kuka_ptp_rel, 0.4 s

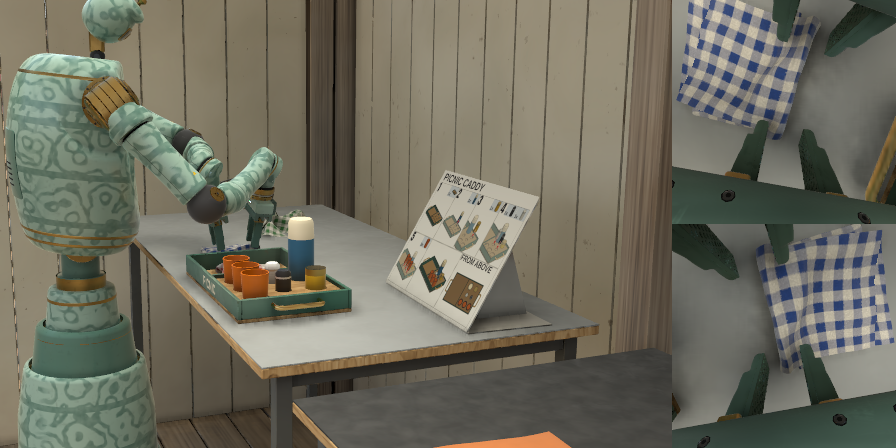R joints 43 21 -46 97 99 -128 -84, 436 -99 46, -11 19 -97, 0 98 19, 33. L joints 69 -13 -98 84 97 -124 145, 341 -102 46, 19 20 -96, 5 -98 -19, 33. Torso joints 340. Base. Camera -257 -2447 556, 36 91 -19, 93 -37 0

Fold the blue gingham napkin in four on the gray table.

R: PTP_REL {A1 9.37, A2 -0.48, A3 -9.42, A4 0.26, A5 9.27, A6 -9.00, A7 13.95}
R: GRIP(36.0)
L: PTP_REL {A1 0.53, A2 6.35, A3 4.52, A4 11.01, A5 -3.59, A6 3.55, A7 -1.35}
L: GRIP(35.7)
